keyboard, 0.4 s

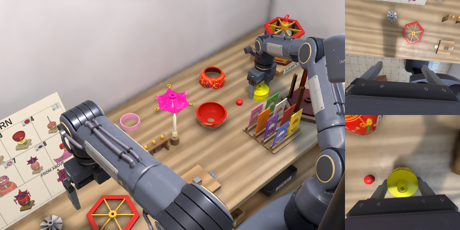R 325 1139 1225, 0 100 1, 77 0 64, 77. L -176 819 554, 0 100 0, 77 0 64, 110. Base. Camera 1160, -1 72 69, 100 1 0

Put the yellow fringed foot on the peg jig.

R> a11 r45 s12 e1 x11
